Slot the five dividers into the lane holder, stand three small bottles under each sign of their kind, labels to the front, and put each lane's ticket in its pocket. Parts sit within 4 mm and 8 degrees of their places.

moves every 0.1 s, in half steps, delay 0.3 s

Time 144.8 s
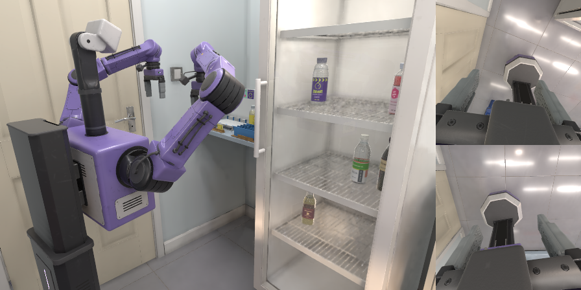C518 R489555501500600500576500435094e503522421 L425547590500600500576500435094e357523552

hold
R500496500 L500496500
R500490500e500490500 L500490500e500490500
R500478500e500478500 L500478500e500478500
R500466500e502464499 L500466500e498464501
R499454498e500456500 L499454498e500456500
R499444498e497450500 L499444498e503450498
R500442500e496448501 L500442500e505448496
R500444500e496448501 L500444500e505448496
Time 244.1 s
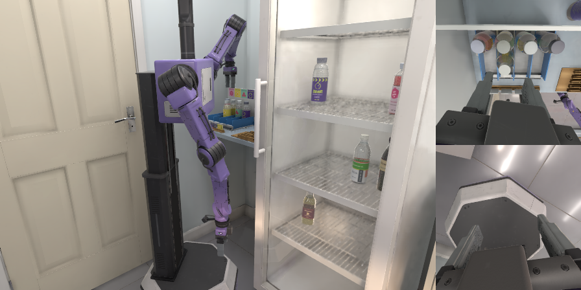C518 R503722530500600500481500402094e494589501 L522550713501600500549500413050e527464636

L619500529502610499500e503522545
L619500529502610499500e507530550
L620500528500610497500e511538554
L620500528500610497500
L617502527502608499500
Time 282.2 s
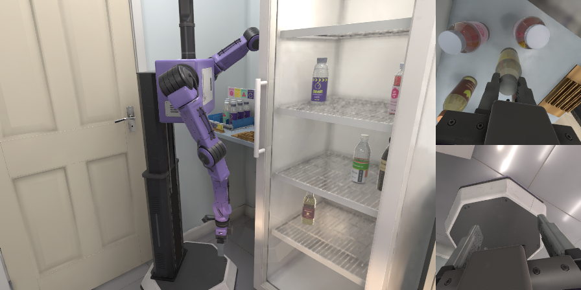C518 R503722530500600500481500402094e493589502 L605571661499600500446500416029e546481614

L491382504500496500500
L476412511502492499500
L441446524500478500500
L404468539500466500500e454462482
L375482550500456500500e449462478
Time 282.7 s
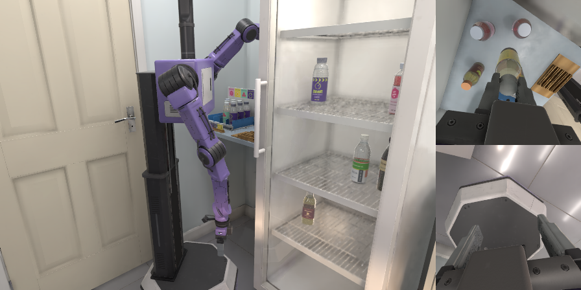C518 R503722530500600500481500402094e494589502 L604542662500600500447500415029e538471614

L362488555500452500500e450466477
L360492557500450500500e454470485
L360494557500448500500e459476488
L360496557500448503500e464480495
L359496558500448503500e468482501
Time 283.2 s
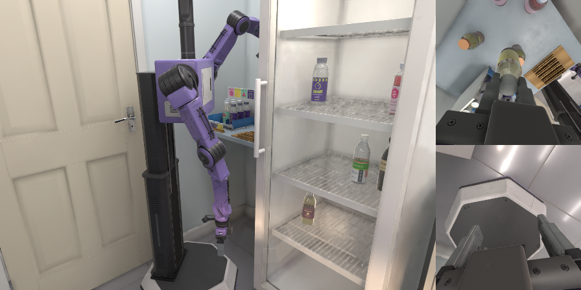C518 R503722530500600500481500402094e493589502 L580536672501600500475500403029e528463610

L357494556500450503500e472484509
L357494556500450500500e475486513
L357494556500448500500e488492517
L359494558501448502500e507502522
L360494557501448502500e509502533
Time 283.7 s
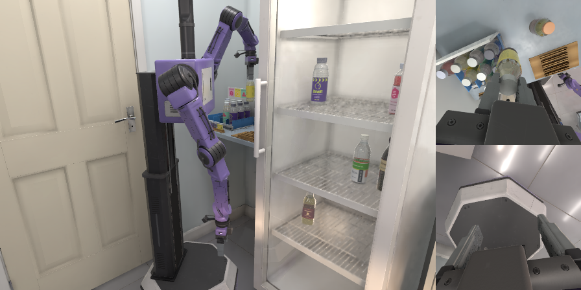C518 R503722530500600500481500402094e493588502 L548535685500600500515500401029e519458609

L365496556501450502500e503498545
L375504550501456502500e495496554
L392518543501462502500e496498555
L430546527501476502500
L468570514
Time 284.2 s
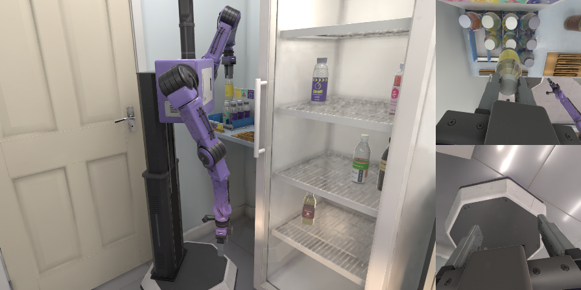C518 R503722530500600500481500402094e493589502 L517534698501600500553499415029e518456616

L492590503
L500594500
L502584499e515516541
L499564498
L499536498
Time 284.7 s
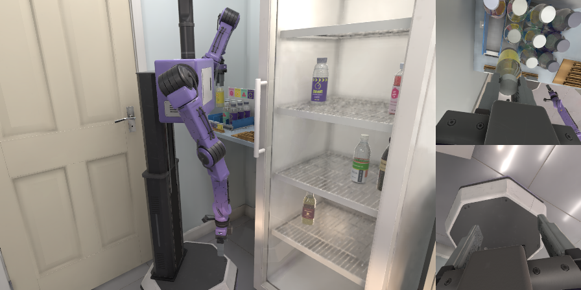C518 R503722530500600500481500402094e493588502 L505548702500600500564500423029e518457627

hold
hold
L499498498
hold
hold
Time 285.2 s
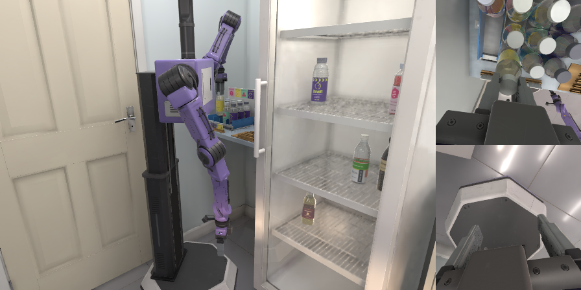C518 R503722530500600500481500402094e493589502 L505560702500600500564500423029e520459633

L501502502
L503508500
L503520500
L503532500
L504546502
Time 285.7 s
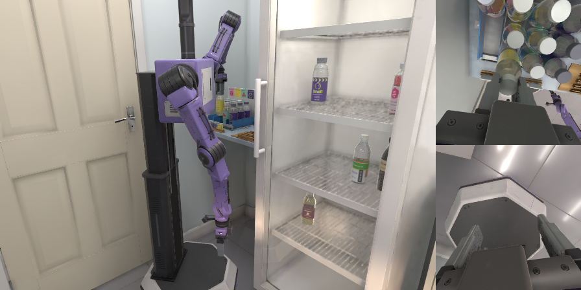C518 R503722530500600500481500402094e493589502 L505560703500600500564500423029e520459633

L504554505
L502552503
L500542500
L500530497e507512520
L500520497
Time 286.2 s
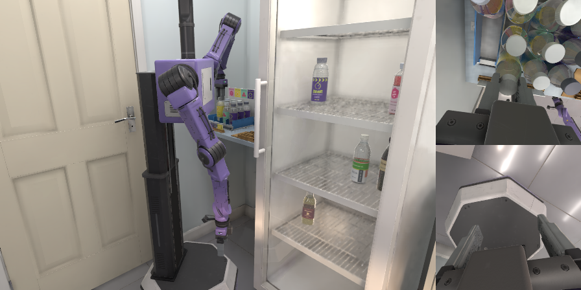C518 R503722530500600500481500402094e493589502 L506568703500600500564500423029e520461639

hold
hold
hold
L499500498498500501515
hold
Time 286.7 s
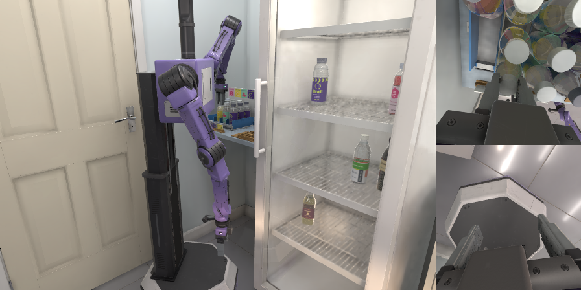C518 R503722530500600500481500402094e493588502 L506576703500600500564500423029e521463644

hold
L500500500
L500488500502500499506
L500466500
L522450489500498500500
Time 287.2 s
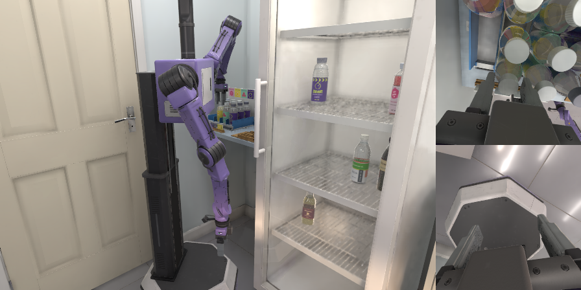C518 R503722530500600500481500402094e493588502 L506576703499600500564500423044e522463644

L556450471500494500500
L593466451500490500500
L617484440500488500500e537506415
L628498435500486500500e539516419
L631504432499486498500e537520425
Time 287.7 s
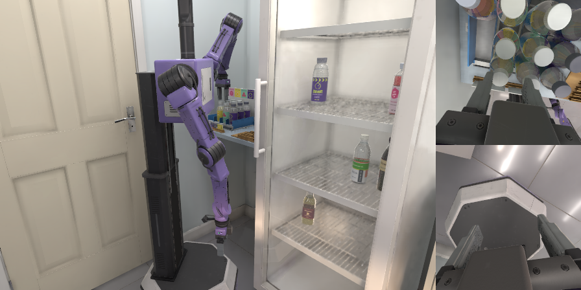C518 R503722530500600500481500402094e493588502 L512568700500600500566500425050e522461636

L633504431499486498500
L633504431499486498500
L636504431499486498500
L636504431499486498500e524528452
L636504431499486498500e527532455
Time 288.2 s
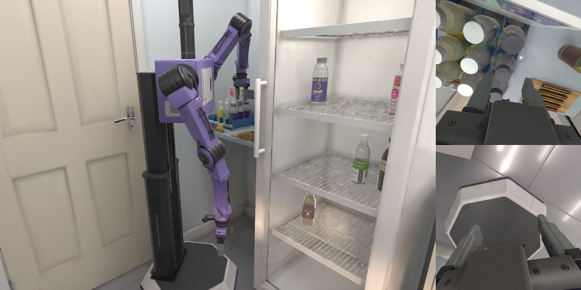C518 R503722530500600500481500402094e493588502 L541567685499600501574501432050e531464618

L636506431499486498500e527534463
L636506431498486497500e527534473
L636504431498486497500e529536479
L634504433499486498500e531540485
L636504431499486498500e531542492
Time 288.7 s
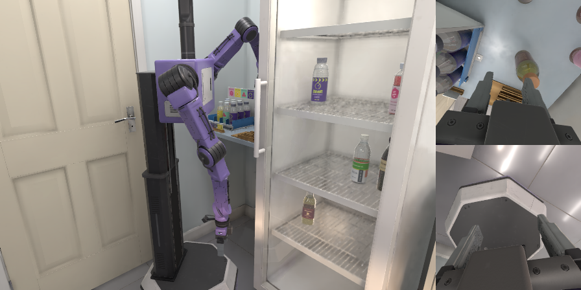C518 R503722530500600500481500402094e493589502 L572568669499600501581501441050e537471606

L634504433500486497500e534546499
L631504435500486497500e535548507
L613502444499488498500e532546513
L586502458499492498500e526538515
L554500475498494497500e516526511
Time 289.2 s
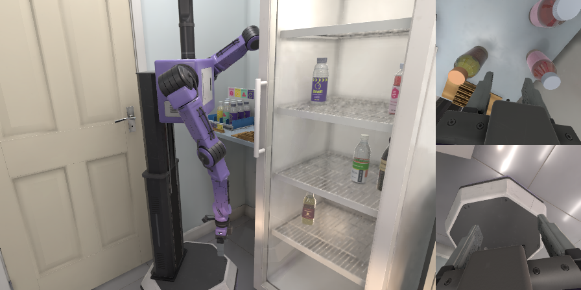C518 R503722530500600500481500402094e493589502 L603569654499600500587501451050e544481603

L526500488e506512505
hold
hold
hold
hold
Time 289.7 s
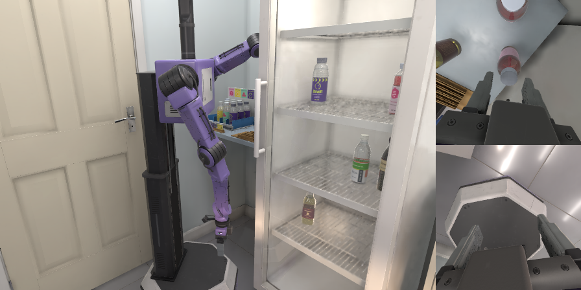C518 R503722530500600500481500402094e494589501 L618570646499600500590500456050e550489605

L501514502
L502528499
L500538497
L500536497
L499524498
L499510498500500500460
